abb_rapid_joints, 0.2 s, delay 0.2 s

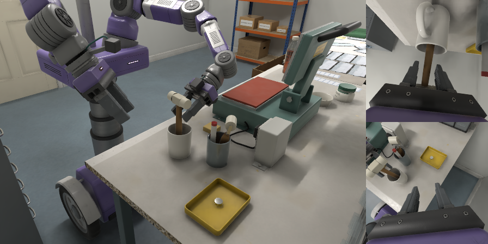R joints 10 38 -13 87 34 37 90, 590 -272 247, 43 37 -82, 66 -75 1, 42. L joints 19 83 42 57 -7 57 -100, 566 -51 147, -12 -83 -54, 99 -15 0, 42. Torso joints 270. Camera 1049 -575 534, -58 64 -50, 74 68 1
T_ROB_R: MoveAbsJ [10.0,38.2,-13.1,87.0,34.1,36.7,90.5], vmax, fine, tool0;
T_ROB_R: g_MoveTo 41.6;
T_ROB_L: MoveAbsJ [19.2,82.9,41.7,57.2,-7.1,57.2,-99.8], vmax, fine, tool0;
T_ROB_L: g_MoveTo 42.0;
Set_torso [269.7];

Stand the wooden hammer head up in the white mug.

T_ROB_L: MoveAbsJ [23.1,77.0,42.5,57.9,-6.3,63.3,-99.7], vmax, fine, tool0;
T_ROB_L: g_MoveTo 82.0;
